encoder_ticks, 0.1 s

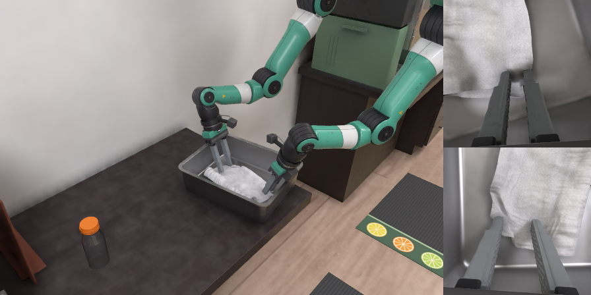R joints 14 27 72 -160 106 -107, 385 -214 761, -4 36 -93, 99 12 1, 34. L joints -23 23 79 -161 91 -68, 367 -37 760, 4 -36 -93, -100 3 -5, 15. Torso joints 242. Base. Camera 1086 515 1524, -57 -60 -56, -73 68 0
2213,2357,2863,233,3250,827,34,1792,2308,2942,214,3082,1276,15,242,0,0,2048

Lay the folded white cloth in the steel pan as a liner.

2215,2338,2888,231,3255,827,34,1794,2315,2927,213,3075,1271,12,242,0,0,2048
